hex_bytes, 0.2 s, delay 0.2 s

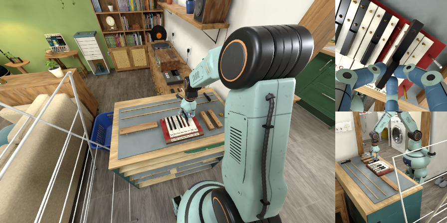R 124 572 468, 0 100 1, 97 -1 26, 10, tips 0 -16 147, 9 7 146, -10 7 145. Base. Head -14 49. Camera 687, 0 75 66, 100 0 0

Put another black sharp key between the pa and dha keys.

7F27FF817800800800FFF800800800800800800800800800800800800800800
